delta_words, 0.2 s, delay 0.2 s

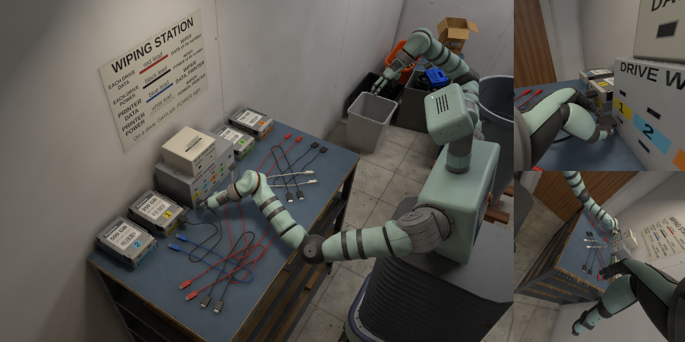R 479 899 1312, -9 98 15, -85 0 -53, 81, tips 13 -10 103, 18 89 104, 3 90 105. L -188 1095 914, -62 69 38, 61 12 78, 9, tips 14 -24 104, 13 -53 106, 6 -38 52. Base. Camera 1132, 0 71 70, 100 0 0

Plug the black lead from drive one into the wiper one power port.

R right 0t500500500 L left 1 away 6 ccw 7 close 9t502480493i503520492m500500500 B500500500
